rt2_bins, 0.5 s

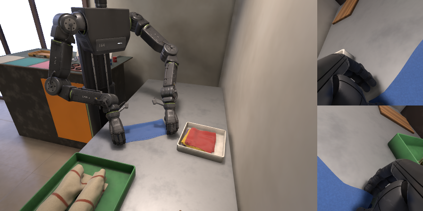R 463 -200 819, 1 9 -100, 93 -38 -3, 25, tips 13 20 104, 17 58 105, 3 59 105, -11 59 102, -23 61 92. L 571 16 822, -3 2 -100, -81 59 3, 26, tips 13 -20 105, 17 -59 105, 3 -59 106, -10 -59 102, -23 -60 92. Base. Camera 1059 -568 1383, -61 63 -48, 71 70 3

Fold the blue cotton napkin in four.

0 143 121 133 119 104 129 175 128 128 128 128 128 128 128 128 128 128 128 128 128 128 128 141 120 133 113 108 129 171 128 128 128 128 128 128 128 128 128 128 128 128 128 128 128 128 128 128
